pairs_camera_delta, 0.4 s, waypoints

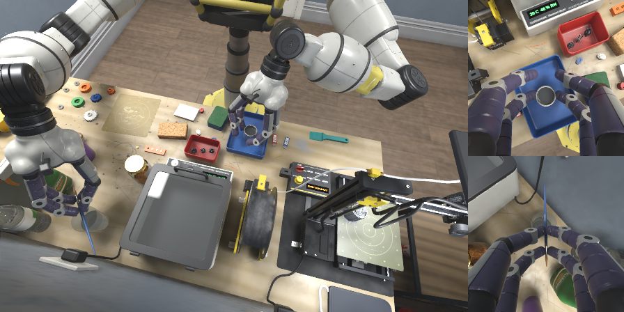R -463 134 637, 1 84 55, -82 32 -48, 0, tips 29 -11 234, 29 12 234, -29 14 235, -29 -13 235. L 50 -87 820, -28 70 66, -79 -56 25, 39, tips 29 33 234, 29 -32 234, -29 -35 235, -29 35 235. Camera 749, 3 -44 -90

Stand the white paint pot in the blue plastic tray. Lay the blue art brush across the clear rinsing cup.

R: position x=+0 y=+0 z=+0 grip=+4 thumb thumb_x=+0 thumb_y=-6 thumb_z=+0 index index_x=+0 index_y=+5 index_z=+0 middle middle_x=+0 middle_y=+3 middle_z=-1 ring ring_x=+0 ring_y=-3 ring_z=-1 | L: position x=+0 y=+1 z=+1 rotation rx=+0.0 ry=-0.1 rz=+0.0 grip=+26 thumb thumb_x=+0 thumb_y=+14 thumb_z=+0 index index_x=+0 index_y=-15 index_z=+0 middle middle_x=+0 middle_y=+12 middle_z=-7 ring ring_x=+0 ring_y=-13 ring_z=-7
